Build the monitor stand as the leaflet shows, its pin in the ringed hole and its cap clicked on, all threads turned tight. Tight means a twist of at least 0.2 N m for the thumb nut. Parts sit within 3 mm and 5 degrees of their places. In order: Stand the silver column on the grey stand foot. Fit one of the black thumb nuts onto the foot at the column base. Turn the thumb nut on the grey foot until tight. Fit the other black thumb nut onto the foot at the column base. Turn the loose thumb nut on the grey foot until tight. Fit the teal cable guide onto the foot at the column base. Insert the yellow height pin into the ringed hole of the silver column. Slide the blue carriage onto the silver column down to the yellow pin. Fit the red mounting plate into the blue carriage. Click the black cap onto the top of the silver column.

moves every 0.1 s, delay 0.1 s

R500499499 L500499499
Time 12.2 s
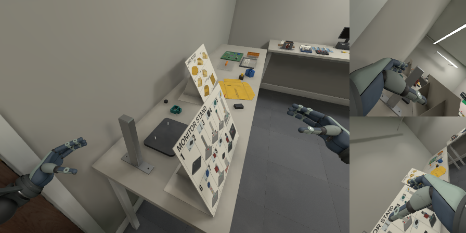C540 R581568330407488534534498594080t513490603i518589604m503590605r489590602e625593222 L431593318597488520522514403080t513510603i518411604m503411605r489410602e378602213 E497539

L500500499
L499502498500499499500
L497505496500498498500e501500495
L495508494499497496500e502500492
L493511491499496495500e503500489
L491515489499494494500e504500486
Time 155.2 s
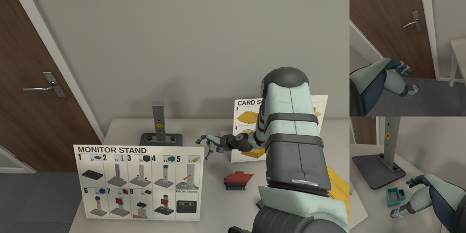C546 R531657348451586486469498595075t513495605i520583605m505583605r492534555e563555323 L363621289529591530565504424034t513484604i520438605m505438606r492466555e391533209 E476546

R502502498499518505500
R502502497499518505500
R502502496500517506500
R502502496500517506500
R502501496500517505500
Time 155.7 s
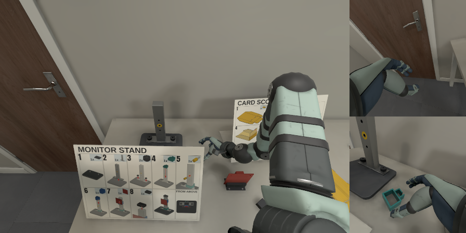C546 R532658348441581502502498600075t513495605i520583605m505583605r492534555e568558323 L363621289529591530565504424034t513484604i520438605m505438606r492466555e391533209 E476546

R501501495500517505500
R500502496501518505500
R498504497501517505500
R498504497501515505500
R497504499501512504500
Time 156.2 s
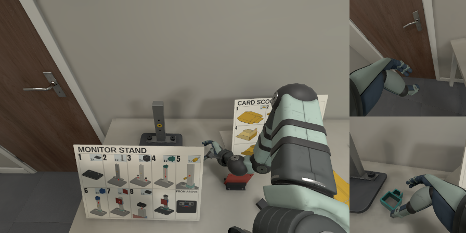C546 R532660347438575523533500594075t513495605i520583605m505583605r492534555e573566323 L363621289529591530565504424034t513484604i520438605m505438606r492466555e391533209 E476546

R497504500501509502500
R498503499
hold
hold
hold
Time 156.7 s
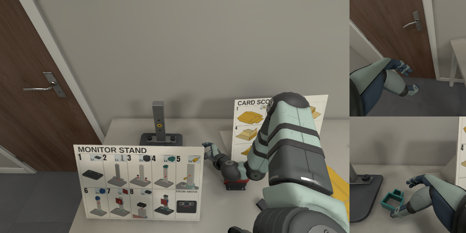C546 R530661347438572532546500589075t513495605i520583605m505583605r492534555e573572324 L363621289529591530565504424034t513484604i520438605m505438606r492466555e391533209 E476546

hold
R496505502
R491511505
R488514506501500500500
R489513505
R491511504
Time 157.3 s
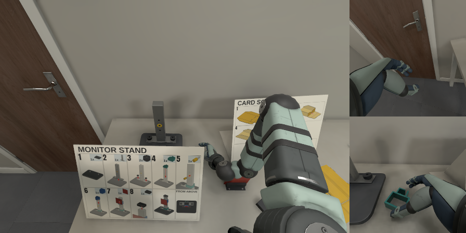C546 R526666349438572532545499589075t513495605i520583605m505583605r492534555e570575325 L363621289529591530565504424034t513484604i520438605m505438606r492466555e391533209 E476546

R494508502
R497504501
hold
R501500499
hold
Rt500501500i500498500m500499500
Rt500505500i500495500m500495500
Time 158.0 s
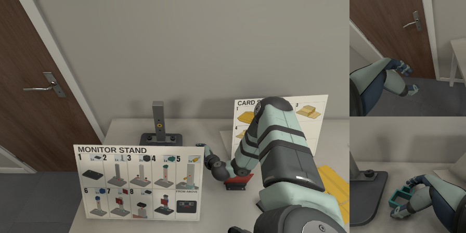C546 R524669351438572532546499589075t513495605i520583605m505583605r492534555e567577326 L363621289529591530565504424034t513484604i520438605m505438606r492466555e391533209 E476546

Ri500495500
Rt500504500i500495500m500495500
Rt500504500i500495500m500495500
Rt500504500i500495500m500495500
Rt500504500i500495500m500495500
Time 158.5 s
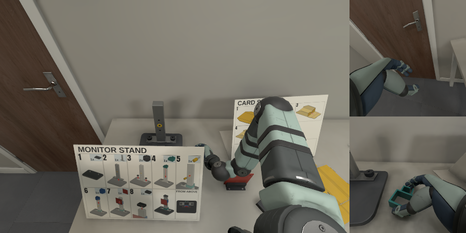C546 R524669351438572532546499589061t513502605i520575605m505576605r492534555e567577326 L363621289529591530565504424034t513484604i520438605m505438606r492466555e391533209 E476546

Rt500504500i500495500m500495500
Rt500504500i500495500m500495500
Rt500499500i500499500m500495500
Rt500508500i500497500m500497499r500500499
Rt501518499i499493500m500494499r500500498
R500498499t501526497i499489499m500491498r500500497
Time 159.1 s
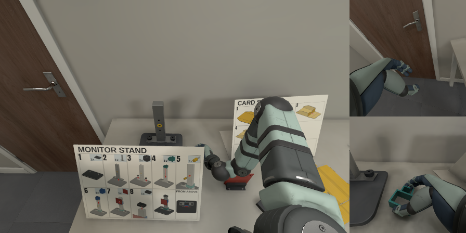C546 R524669351438572532546499589054t513504605i520571605m505570605r492534555e567577326 L363621289529591530565504424034t513484604i520438605m505438606r492466555e391533209 E476546

R500490499500499500500m500490498
R500481500500498500500t501524497i499486499m500488498r500500498
R498473508500493499500r500500498
R495468518500488497500r500500498
R489463525499486495500
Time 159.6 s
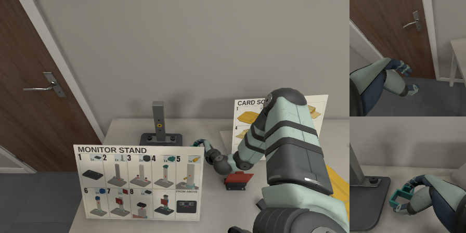C546 R523660353437572528539499592052t513506605i520570606m505570605r492534551e570569324 L363621289529591530565504424034t513484604i520438605m505438606r492466555e391533209 E476546

R484459529499486494500r500500498
R483455527499489494500
R482452521499491495500
R481449517499493497500r500501498
R481449514499494498500
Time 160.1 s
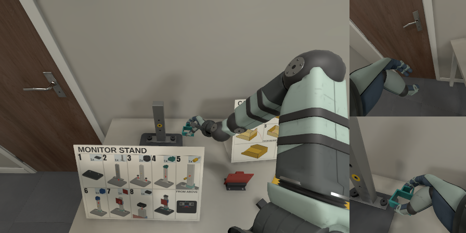C546 R514637366440579513518498598052t512506605i520570606m505570605r492534549e567543317 L363621289529591530565504424034t513484604i520438605m505438606r492466555e392533209 E476546

R480449512499495499500
R480450510500495500500
R478450509500495501500t502525497r500501499
R477450508499496502500
R474451507500496503500
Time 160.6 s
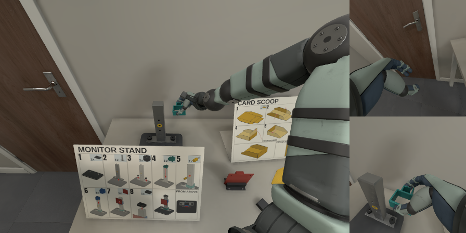C546 R502610372439579506509499600052t513506605i520570606m505570605r492535547e562525306 L363621289529591530565504424034t513484604i520438605m505438606r492466555e391533209 E476546

R470456505500496504500
R465471502500496506500
R462487500500497507500
R473505499500498506500
R487515499500498503500
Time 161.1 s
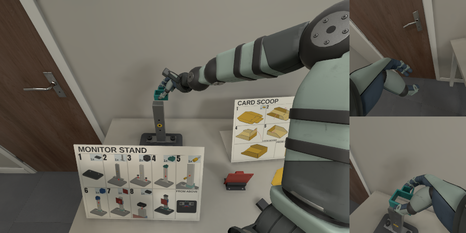C546 R484595373432573502503500600052t513506605i520570606m505570605r492535547e555521302 L363621289529591530565504424034t513484604i520438605m505438606r492466555e392533209 E476546

R497512498
hold
hold
hold
R501501499501501502500
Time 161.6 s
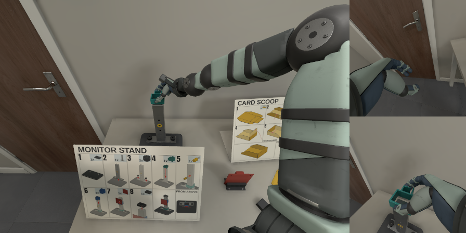C546 R482599373431572501501500600052t513506605i520570606m505570605r492535547e553523305 L363621289529591530565504424034t513484604i520438605m505438606r492466555e391533209 E476546

R501504499
R501505499
R501505499501500501500
R501506499
R501506499
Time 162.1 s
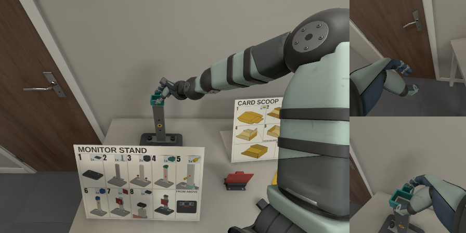C546 R482601373429570502502498600052t513506605i520570606m505570605r492535547e554524306 L363621289529591530565504424034t513484604i520438605m505438606r492466555e392533209 E476546

R501505499
R501504499
R502503499
hold
hold
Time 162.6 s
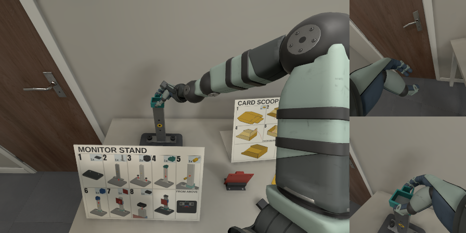C546 R482604373429570502502498600052t513506605i520570606m505570605r492535547e553526308 L363621289529591530565504424034t513484604i520438605m505438606r492466555e392533209 E476546

hold
R501511499
R501523500
R501531500
R501533500
R501534499
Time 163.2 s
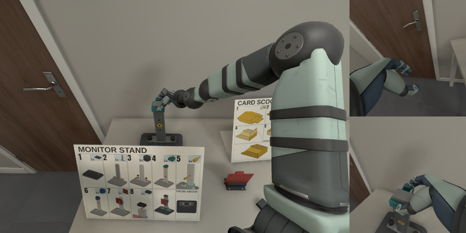C546 R482612373429570502502499600052t513506605i520570606m505570605r492535547e552530312 L363621289529591530565504424034t513484604i520438605m505438606r492466555e392533209 E476546

R501534499
R501535499
R501535500
R501535500
R501535499
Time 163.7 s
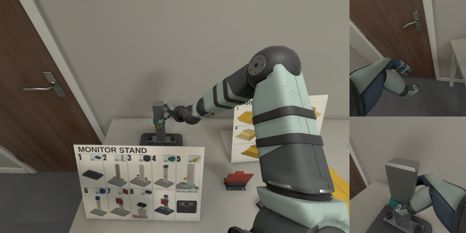C546 R482631373429570502502499600052t513506605i520570606m505570605r492535547e548543320 L363621289529591530565504424034t513484604i520438605m505438606r492466555e392533209 E476546

R501535499
R501535500
R501534500
R501534499
R501531499
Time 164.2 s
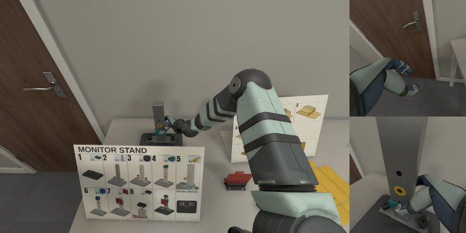C546 R482650373429570502502499600052t513506605i520570606m505570605r492535547e544559326 L363621289529591530565504424034t513484604i520438605m505438606r492466555e392533209 E476546

R501527500
R501519500
R501511499
R501505499
hold
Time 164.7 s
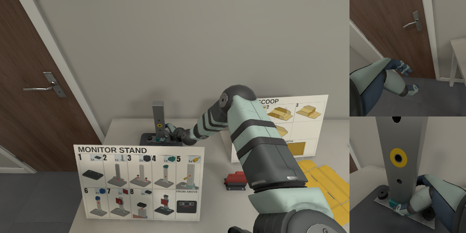C546 R481663373429570502502499600052t513506605i520570606m505570605r492535547e542570328 L363621289529591530565504424034t513484604i520438605m505438606r492466555e392533209 E476546

hold
Rt502519498i500491499m499491498r500501500 Lt500499500i500501500
Rt501506500i500497500m500497500r500501500
Rt500499500i500501500m500501500r500499500
Rr500499500
Ri500501500m500501500
Rt500499500i500501500m500501500
Rt500498500i500503500m500503500
Rt500494500i500507500m500508500r500499502
Rm500507500r500499504
Rt500498500r500499506
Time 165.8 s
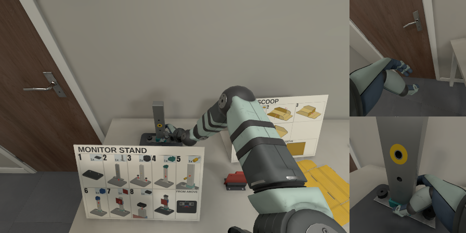C546 R481664373429570502502499600061t513501605i520574606m505575606r492535547e541570328 L363621289529591530565504424033t513483604i520439605m505438606r492466555e392533209 E476546

R502498500r500500506 L503498500
R508493499 L509495506501502498500
R514487499r500500503 L518491514503503496500
R518483499 L528486523505505493500
R519481500 L535483528506507491500
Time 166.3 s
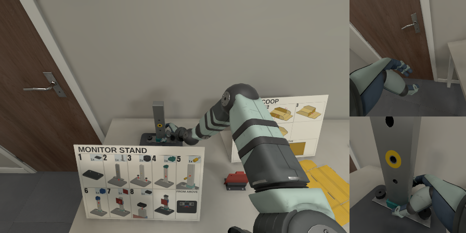C546 R484661373429570502502498600067t513499605i520579606m505579605r492534554e544568328 L367619292532590531563504423033t513483604i520439605m505438606r492466555e392532209 E476546

R521477504500499500500 L538482529506509489500
R523471510501498500500 L540482529506509487500
R521464515502497499500 L540482527506509485500
R518459517503497499500 L541482525506510485500
R513454512503497499500 L542481523506510485500
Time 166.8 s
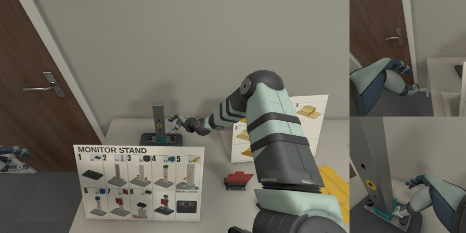C546 R495647377429571502499497600067t513499605i520579606m505579605r492534555e552556325 L387610308555576533552500414033t513483604i520439605m505438606r492466555e390535214 E476546

R508451505502497500500 L543481521505509486500
R504449497502498500500 L545483517504509487500
R500449492 L548485515503509489500
R497450488 L550487513502508491500
R495451486499500500500 L551488512502507493500
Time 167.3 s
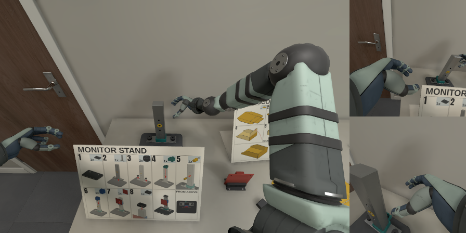C546 R498621379430571502496493600067t513499605i520579606m505579605r492534555e559538316 L412601319577558527535497407033t513483604i520439605m505438606r492466555e389538222 E476546

R493451486498501500500 L552491511501505494500
R491452488497503500500 L552492510501504495500
R487454491497504501500 L552493510501504496500
R485459495497504501500 L552493509501503497500
R485469499 L551494509500502498500
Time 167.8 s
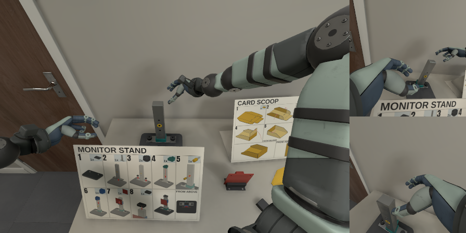C546 R494596373429571502499496600067t513499605i520579606m505579605r492534555e558520301 L439596326585548520525496403032t513483604i520439605m505438606r492466555e394536233 E476546

R488480501499501500500 L548495508500502499500
R493490501 L538497506
L526498503
L513498500
hold
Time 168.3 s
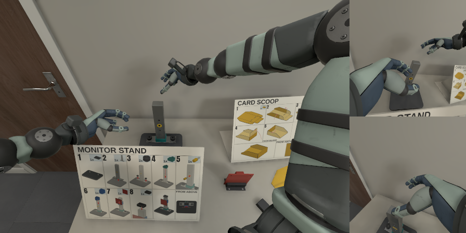C546 R489587373429571502502499600067t513499605i520579606m505579605r492534555e554516296 L461594330587547518522495403032t513483604i520439605m505438606r492466555e402533244 E476546

L500499498500500499500
hold
hold
hold
L500499499 B499497497
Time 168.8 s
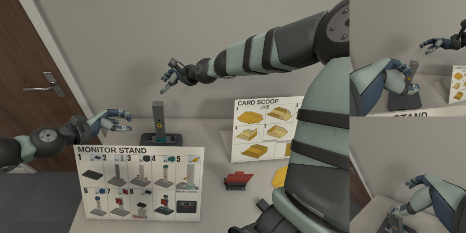C546 R489587373429571502502499600067t513499605i520579606m505579605r492534555e555516296 L463594330587546518522495403032t513483604i520439605m505438606r492466555e403533244 E476546

B497488486
B493474471
B489461457
B485452447
B483446440
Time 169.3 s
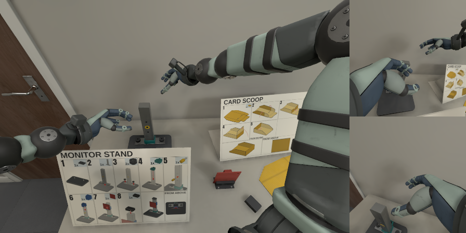C546 R490586373430571502502498600067t513499605i520579606m505579605r492534555e558517297 L464594331587545518522495403032t513483604i520439605m505438606r492466555e406533245 E476546

B482443437
R497498496500500500500 B482445438
B484450443
B487458452
B491469465
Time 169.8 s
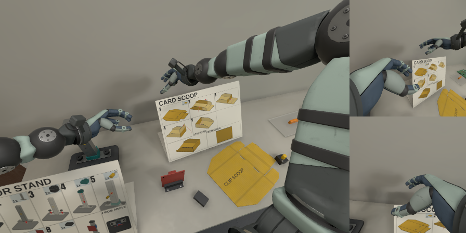C546 R488587373429570502502499600067t513499605i520579606m505579605r492534555e554516295 L462594330587547518522495403032t513483604i520439605m505438606r492466555e401533243 E476546

B495482479
B498492490
B501490489
B503479477
B504465462
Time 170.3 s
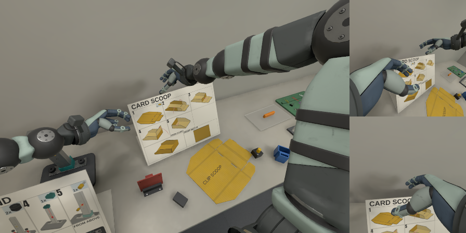C546 R488587373429571502502499600067t513499605i520579606m505579605r492534555e555516297 L462594330587546518523495403032t513483604i520439605m505438606r492466555e403533244 E476546

B504454449
B504446441
B504442437
R498497495 B504442438
B504447442
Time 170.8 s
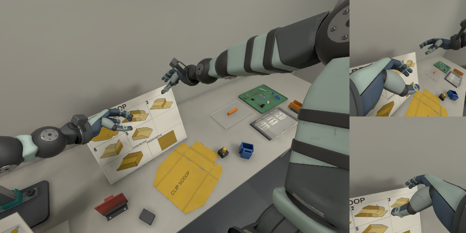C547 R489587373429570502502499600067t513499605i520579606m505579605r492534555e554517295 L463594330587547517522495403032t513483604i520439605m505438606r492466555e402533243 E476546

B504454449
B503464459
B502475472
B501489487
hold
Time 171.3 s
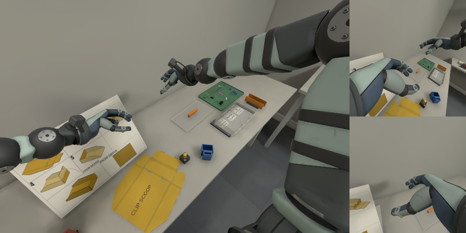C547 R488587372429570502502499600067t513499605i520579606m505579605r492534555e553516294 L462594330587547518522495403032t513483604i520439605m505438606r492466555e400533242 E476546

hold
hold
hold
hold
hold
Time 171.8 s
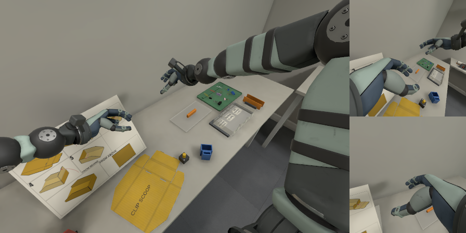C546 R489587373429571502502499600067t513499605i520579606m505579605r492534555e556517297 L463594331587546518522495403032t513483604i520439605m505438606r492466555e404533245 E476546

hold
hold
hold
hold
Lt500501501i499497501m500503499
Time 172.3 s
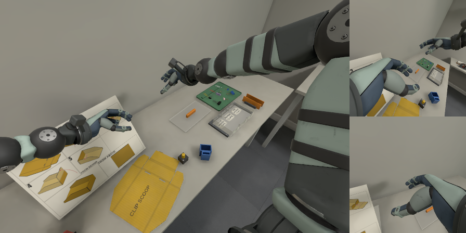C546 R489587373429570502502499600067t513499605i520579606m505579605r492534555e555517296 L462594330587546518522495403032t513483604i520439605m505438606r492466555e403533244 E476546

Lt500509502i498489502m499513491
Lt500519501i496482501m499521478
Lt500523499i494477498m500522465
Lt500519497i495482497m500513467
hold
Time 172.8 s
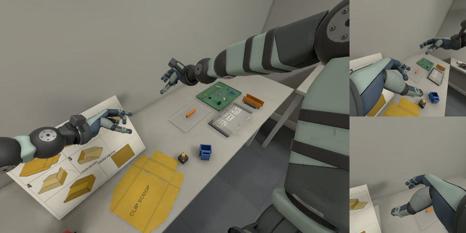C546 R489587373429570502502499600067t513499605i520579606m505579605r492534555e555517296 L462594330587546518522495403047t513500606i517422607m504458585r492466555e402533244 E476546

Li498496499
Lm501500497
Li499500500
L501500499t500495501i499501500m500500499
L504508500t500491501i499503501
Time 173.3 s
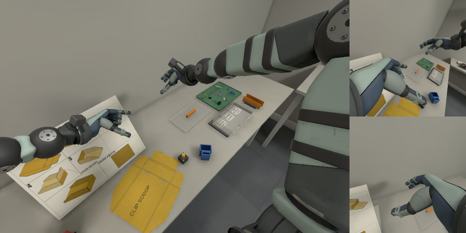C546 R489587373429570502502499600067t513499605i520579606m505579605r492534555e555517296 L462594330587546518522495403060t513510603i513412604m505463563r492466555e402533244 E476546

L509518502501501499500t500489501i500507501
L515531505501502498500t500488500i500510501
L520541507501502497500t500489500i500511500
L522546508502503496500t500488500i500510500
L522547507503503495500t500492500i500510500
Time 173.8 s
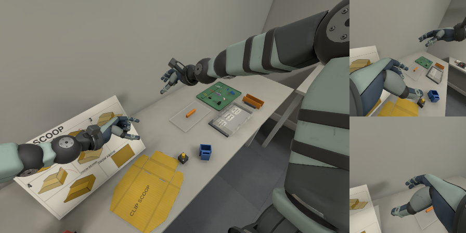C546 R489587373429570502502499600067t513499605i520579606m505579605r492534555e555517296 L468606333588544516520496402040t513496604i513423605m505463563r492466555e403542254 E476546

L521547507502503495500t500493500i500511500
L521547507502503495500i500510500
L519548507502503495500i500505500
L517550507502503495500t500498500i500503500
L514550508502503496500t500501500i500501500
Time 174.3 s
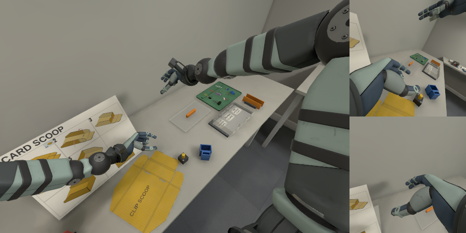C546 R489587373429570502502499600067t513499605i520579606m505579605r492534555e555516296 L480632337593535512513498401023t513486604i513437605m505463563r492466555e408569269 E476546

L513550507502503496500t500496499i500506499m500500499
L516546507502503496500t499500500i500501500m500500499
L522541506501503497500t500499500i500501500m500500501
L523529504501501498500t500499500i500498500m500500501
L520516502501500498500i500499500
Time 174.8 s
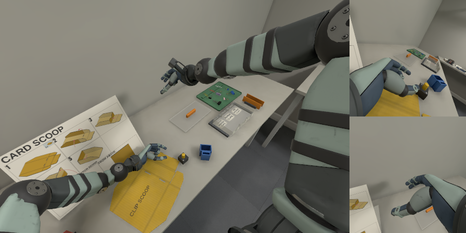C546 R489587373429570502502499600067t513499605i520579606m505579605r492534555e555516296 L490657342596528506506500400021t512485604i513439605m505464562r492466555e420598273 E476546

L512506500
L504501499500500500500
hold
hold
hold
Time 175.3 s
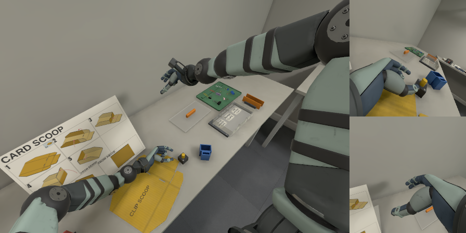C546 R489587373429570502502499600067t513499605i520579606m505579605r492534555e555516296 L495661343596526506506500400020t513483604i513438605m505464563r492466555e425605273 E476546

hold
L509501499
L518502499
L523503499
L522503500
L519503499
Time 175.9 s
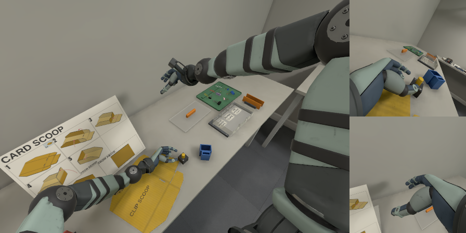C546 R489587373429570502502499600067t513499605i520579606m505579605r492534555e555516296 L501663343596526506506500400020t513483604i513438605m505464563r492466555e429606274 E476546

L514503499
L507501499
hold
hold
hold
hold
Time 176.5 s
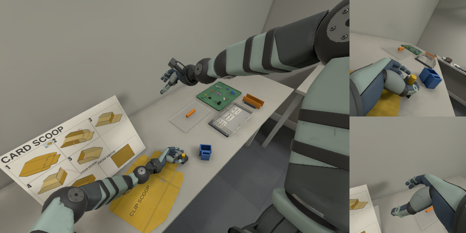C546 R489587373429570502502499600067t513499605i520579606m505579605r492534555e554516296 L508664343596526506506501400020t513483604i513438605m505464563r492466555e434609274 E476546

hold
L499499499
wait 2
L499499498
hold
Lt500497500i500503500
Lt500496500i500504500
Li500504500
Lt500497500i500504500
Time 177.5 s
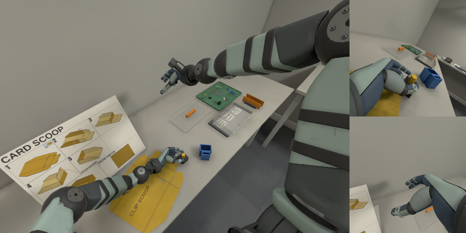C546 R489587373429570502502499600067t513499605i520579606m505579605r492534555e554516296 L507664343596526506506500400016t513481604i513441605m505464563r492466555e433609274 E476546

Lt500497500i500504500
Lt500497500i500504500
Lt500497500i500505500
Lt500497500i500505500
Lt500497500i500505500
Lt500497500i501505500
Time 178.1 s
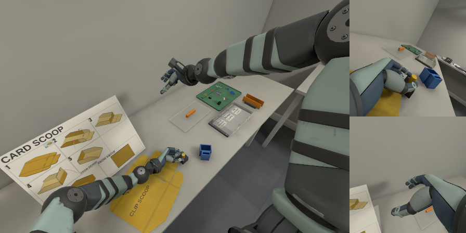C546 R489587373429570502502499600067t513499605i520579606m505579605r492534555e554516296 L507664343596526506506500400008t513476604i513447605m505464563r492466555e433609274 E476546

Lt500497500i501505500
Lt499500500i500502499
Lt500496499i500506498m500500499r500500499
Lt501491497i501509496m500500497r500500497
Lt501490497
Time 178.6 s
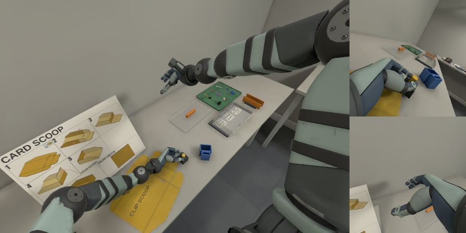C546 R489587373429570502502499600067t513499605i520579606m505579605r492534555e554516296 L507664343596526506506501400006t513475604i513451605m505464563r492466555e434609274 E476546

Lt501490497i502510497m500500497
Lm500500497r500500498
Lr500500498
Lt501491498m500500497r500500498
hold
